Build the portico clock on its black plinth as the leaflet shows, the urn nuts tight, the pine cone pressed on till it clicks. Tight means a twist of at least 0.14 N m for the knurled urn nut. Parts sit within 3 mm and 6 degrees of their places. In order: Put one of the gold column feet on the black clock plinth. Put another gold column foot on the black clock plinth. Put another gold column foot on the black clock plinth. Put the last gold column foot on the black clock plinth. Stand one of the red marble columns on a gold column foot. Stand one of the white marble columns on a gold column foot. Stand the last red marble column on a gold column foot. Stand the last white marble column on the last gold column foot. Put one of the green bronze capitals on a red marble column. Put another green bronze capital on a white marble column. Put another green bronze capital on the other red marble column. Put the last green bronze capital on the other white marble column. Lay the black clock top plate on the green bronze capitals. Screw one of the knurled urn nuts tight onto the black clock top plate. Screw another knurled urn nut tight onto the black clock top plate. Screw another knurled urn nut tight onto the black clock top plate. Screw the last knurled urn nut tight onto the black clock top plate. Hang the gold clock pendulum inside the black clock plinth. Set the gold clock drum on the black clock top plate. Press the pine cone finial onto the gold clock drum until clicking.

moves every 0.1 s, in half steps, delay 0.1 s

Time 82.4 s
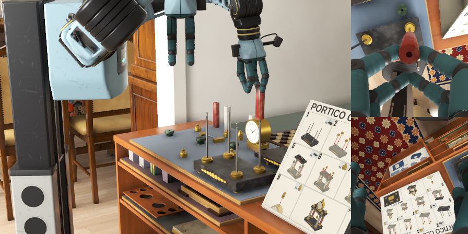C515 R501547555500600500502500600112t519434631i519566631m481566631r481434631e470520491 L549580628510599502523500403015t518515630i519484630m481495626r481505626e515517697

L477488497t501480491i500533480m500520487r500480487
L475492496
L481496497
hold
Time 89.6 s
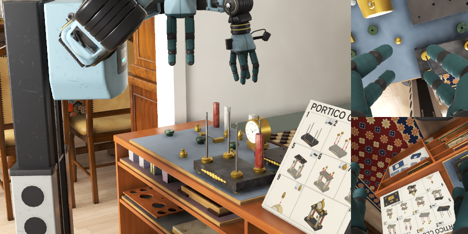C515 R500546555500600500502500600112t519434631i519566631m481566631r481434631e470520491 L551585687510599501523499403039t519527631i519473631m481473631r481527631e483529734

L487544625
L485546624
L485546624
L484548623
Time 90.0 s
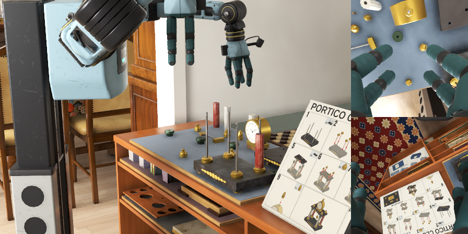C515 R500546555500600500502500600112t519434631i519566631m481566631r481434631e470520491 L549593709510599501523499403039t519527631i519473631m481473631r481527631e472535739

L482548622
L480548621
L480548621
L478548620
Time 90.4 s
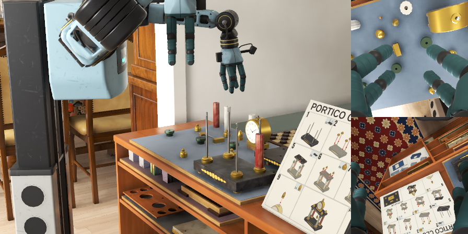C515 R500546555500600500502500600112t519434631i519566631m481566631r481434631e470520491 L546602731510600501523499403039t519527631i519473631m481473631r481527631e465538741

L478548617
L476546612
L478544600
L479540584
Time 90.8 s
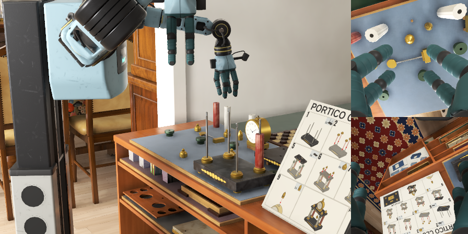C515 R500546555500600500502500600112t519434631i519566631m481566631r481434631e470520491 L543611752510600501523499403039t519527631i519473631m481473631r481527631e463539741

L485540562
L489536542
L493526521
hold
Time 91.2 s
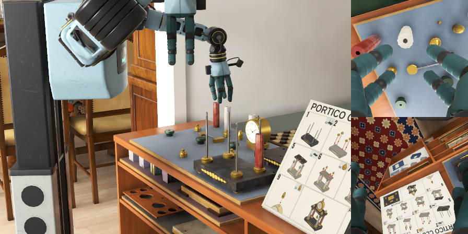C515 R500546555500600500502500600112t519434631i519566631m481566631r481434631e470520491 L540618762510600501523499403039t519527631i519473631m481473631r481527631e465539741

hold
L498498499
hold
L498500499500502500500
L500512500500512500500
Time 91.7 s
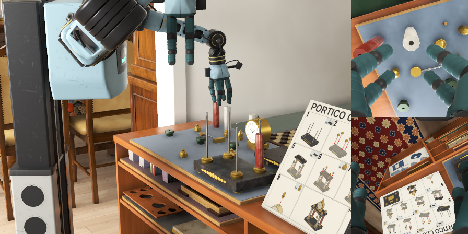C515 R500546555500600500502500600112t519434631i519566631m481566631r481434631e470520491 L540619763510599502523500403039t519527631i519473631m481473631r481527631e465540741

L500526500500522500500
L499534502500522500500
L500534500
L500528500501506498500
